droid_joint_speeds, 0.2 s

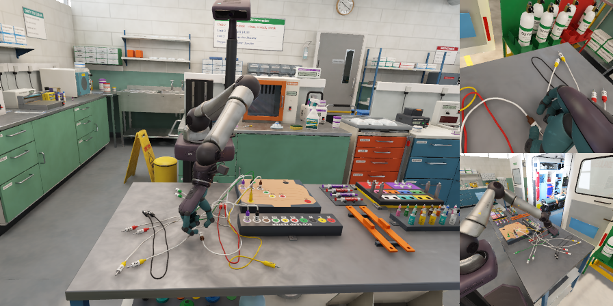R joints -40 60 -52 91 61 27 25, 656 36 25, 13 33 -93, 59 -78 -19, 11, tips 17 28 106, 17 66 108, 7 43 74, -10 40 66, -22 39 60. Torso joints 699. Base. Camera 1384 43 506, -95 9 -30, 7 100 5

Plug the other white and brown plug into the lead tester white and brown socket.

[0.60, -0.29, 0.58, -0.10, 0.16, 0.09, -1.31, 0.87, 0.000, 0.000, 0.000, 0.000, 0.000, 0.000, 0.000, 0.000, 0.000, 0.000, 0.000, 0.000, 0.000, 0.000, 0.000, 0.001, 0.000, 0.000, 0.00]
